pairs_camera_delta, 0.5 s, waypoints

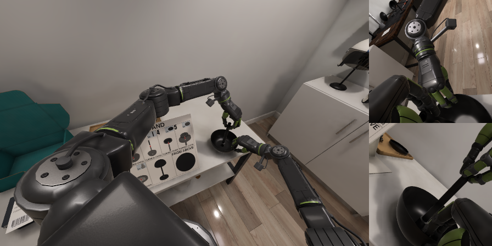R 275 140 726, -22 43 87, -57 -79 25, 0, tips 15 38 124, 24 50 124, 6 52 126, -10 43 56, -22 41 51. L 223 17 676, 0 69 73, -82 -41 39, 7, tips 15 -36 124, 23 -55 124, 6 -61 125, -10 -43 56, -22 -42 51. Base. Head 37 46. Camera 674, 0 -69 -73

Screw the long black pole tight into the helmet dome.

R: position x=+0 y=+0 z=+0 grip=+1 thumb thumb_x=+2 thumb_y=+11 thumb_z=-4 index index_x=-2 index_y=-7 index_z=-3 middle middle_x=-1 middle_y=-6 middle_z=-3 ring ring_x=+0 ring_y=+0 ring_z=+0 little little_x=+0 little_y=+0 little_z=+0 | L: position x=+1 y=+0 z=+1 rotation rx=+0.1 ry=+14.6 rz=+15.5 grip=+4 thumb thumb_x=+0 thumb_y=+2 thumb_z=+0 index index_x=+0 index_y=-3 index_z=+0 middle middle_x=+0 middle_y=-2 middle_z=+0 ring ring_x=+0 ring_y=+1 ring_z=+1 little little_x=+1 little_y=+1 little_z=+1
